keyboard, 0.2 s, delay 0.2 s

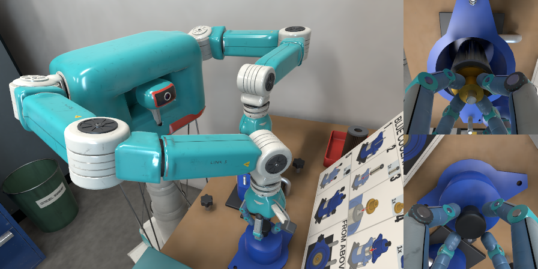R 87 496 352, 0 100 0, -88 0 48, 38, tips 0 -25 123, 26 0 124, 0 26 123, -26 0 124. L 101 424 533, 0 100 0, 96 0 29, 21, tips 0 18 122, 18 0 120, 0 -16 122, -17 0 120. Base. Camera 596, -6 54 84, 99 12 0

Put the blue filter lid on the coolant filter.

R> x25 thumb 0 16 -9 index -22 0 -14 middle 0 -22 -13 ring 22 0 -14 L> z12 thumb 0 6 1 index 7 0 1 middle 0 -8 1 ring -7 0 1
